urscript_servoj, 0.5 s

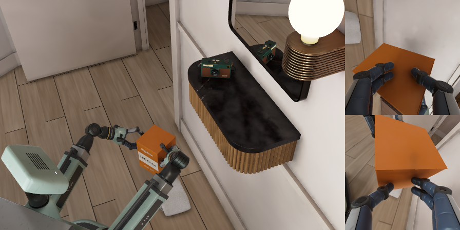R joints 22 118 24 41 -94 6, 539 -199 609, 51 50 -70, 85 -38 35, 36, tips 0 -27 146, 12 26 147, -12 26 147. L joints -4 109 24 48 -68 138, 591 -38 603, 50 -73 -47, 41 -27 87, 35, tips 0 26 146, 12 -26 147, -12 -27 147. Torso joints 64. Camera -592 -784 2146, 64 31 -71, 40 -91 -4
servoj([0.3921, 2.0529, 0.024, 0.7188, -1.6444, 0.1028]) # right
rq_move(183) # right
set_thumb([0.000, -0.027, 0.146]) # right
set_index([0.012, 0.026, 0.147]) # right
set_middle([-0.012, 0.026, 0.147]) # right
servoj([-0.0710, 1.8999, 0.024, 0.8423, -1.1952, 2.4066]) # left
rq_move(183) # left
set_thumb([0.000, 0.026, 0.146]) # left
set_index([0.012, -0.026, 0.147]) # left
set_middle([-0.012, -0.027, 0.147]) # left
set_torso([0.064])

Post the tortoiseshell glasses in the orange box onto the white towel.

servoj([0.3614, 1.9050, 0.026, 0.7140, -1.5206, 0.0174]) # right
rq_move(181) # right
set_thumb([0.000, -0.029, 0.146]) # right
set_index([0.012, 0.024, 0.147]) # right
servoj([-0.0787, 1.7555, 0.038, 0.8946, -1.1055, 2.2861]) # left
rq_move(175) # left
set_thumb([0.000, 0.031, 0.146]) # left
set_index([0.012, -0.026, 0.146]) # left
set_middle([-0.012, -0.026, 0.146]) # left
